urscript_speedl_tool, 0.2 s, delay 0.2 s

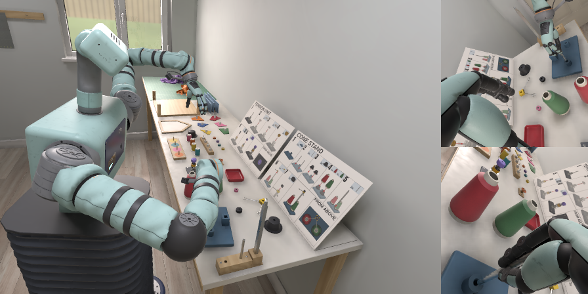R 9 590 761, 1 100 6, 19 -6 98, 0, tips 12 32 104, 20 43 105, 6 45 105. L -80 366 1052, 0 100 0, -72 0 69, 81, tips 13 10 103, 18 -89 104, 3 -90 105. Base. Camera 701, 4 46 89, 100 -8 0

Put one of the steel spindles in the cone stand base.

speedl(in_tool([-0.001, -0.001, 0.022, 0.00, 0.00, 0.00]), a=5) # right
rq_move(255) # right
set_thumb([0.000, 0.000, 0.000]) # right
set_index([0.000, 0.000, 0.000]) # right
set_middle([0.000, 0.000, 0.000]) # right
speedl(in_tool([0.000, 0.000, 0.000, 0.00, 0.00, 0.00]), a=5) # left
rq_move(0) # left
set_thumb([0.000, 0.000, 0.000]) # left
set_index([0.000, 0.000, 0.000]) # left
set_middle([0.000, 0.000, 0.000]) # left
set_base([0.000, 0.000, 0.00])
